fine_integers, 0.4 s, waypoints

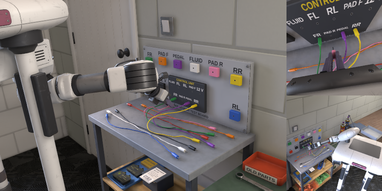R 769 -212 67, 66 -26 -71, -37 -93 0, 11. Camera -344 -784 572, 79 51 -34, 52 -85 -7
76921,-21191,6740,27347,-5185,11244,1103

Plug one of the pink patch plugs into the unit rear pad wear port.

77375,-21344,6661,27325,-5278,11230,0
